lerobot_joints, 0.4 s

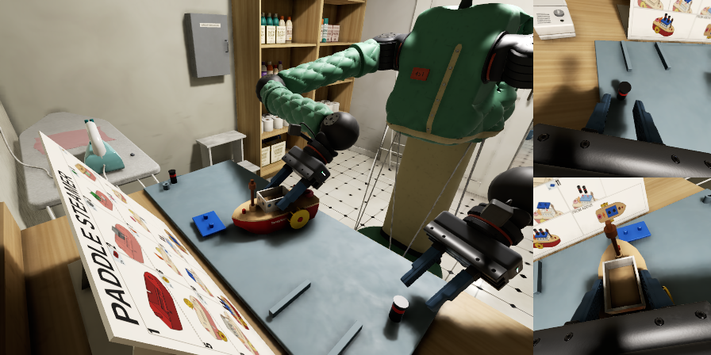R joints 76 20 -85 95 -154 87 86, 913 53 973, 76 -14 -63, -18 -98 1, 56. L joints 62 63 -70 106 -132 45 38, 883 372 957, 74 -20 -64, -26 -97 0, 35. Torso joints 684. Camera 1235 442 1300, -53 -70 -48, -80 60 1
{"right_j1.pos": 76.1, "right_j2.pos": 19.9, "right_j3.pos": -85.3, "right_j4.pos": 95.1, "right_j5.pos": -154.1, "right_j6.pos": 86.7, "right_j7.pos": 85.5, "right_grip.pos": 51, "left_j1.pos": 62.2, "left_j2.pos": 63.3, "left_j3.pos": -69.7, "left_j4.pos": 106.3, "left_j5.pos": -131.6, "left_j6.pos": 45.1, "left_j7.pos": 38.3, "left_grip.pos": 32, "t1.pos": 684.3}

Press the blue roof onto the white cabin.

{"right_j1.pos": 76.2, "right_j2.pos": 20.1, "right_j3.pos": -85.2, "right_j4.pos": 95.5, "right_j5.pos": -153.7, "right_j6.pos": 86.9, "right_j7.pos": 85.2, "right_grip.pos": 56, "left_j1.pos": 62.2, "left_j2.pos": 63.6, "left_j3.pos": -69.5, "left_j4.pos": 107.0, "left_j5.pos": -131.9, "left_j6.pos": 45.3, "left_j7.pos": 38.6, "left_grip.pos": 32, "t1.pos": 685.3}
